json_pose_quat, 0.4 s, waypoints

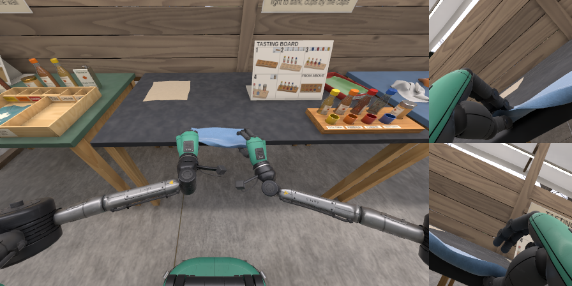R 565 -106 24, 84 32 -44, 47 -1 88, 41, tips 15 17 125, 23 73 126, 6 71 126, -10 40 66, -22 39 60. L 565 86 28, 75 11 -65, -65 -4 -76, 0, tips 15 -38 126, 24 -51 126, 6 -50 125, -10 -43 56, -22 -42 51. Base. Head 0 38. Camera 153 0 448, 68 0 -73, 0 -100 0
{"right": {"position": [0.565, -0.106, 0.024], "rotation": [0.261, 0.541, 0.655, 0.458], "gripper": 0.041, "thumb": [0.015, 0.017, 0.125], "index": [0.023, 0.073, 0.126], "middle": [0.006, 0.071, 0.126], "ring": [-0.010, 0.040, 0.066], "little": [-0.022, 0.039, 0.060]}, "left": {"position": [0.565, 0.086, 0.028], "rotation": [0.323, -0.670, 0.614, -0.264], "gripper": 0.000, "thumb": [0.015, -0.038, 0.126], "index": [0.024, -0.051, 0.126], "middle": [0.006, -0.050, 0.125], "ring": [-0.010, -0.043, 0.056], "little": [-0.022, -0.042, 0.051]}, "base": [0.000, 0.000, 0.000], "head": [0.001, 0.665]}

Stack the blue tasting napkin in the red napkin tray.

{"right": {"position": [0.563, -0.107, 0.019], "gripper": 0.024, "thumb": [0.015, 0.025, 0.125], "index": [0.023, 0.063, 0.126], "middle": [0.006, 0.062, 0.126], "little": [-0.021, 0.040, 0.059]}, "left": {"position": [0.565, 0.086, 0.029], "thumb": [0.019, -0.075, 0.108], "index": [0.018, -0.032, 0.117], "middle": [0.004, -0.034, 0.116], "ring": [-0.010, -0.044, 0.055], "little": [-0.021, -0.042, 0.051]}}
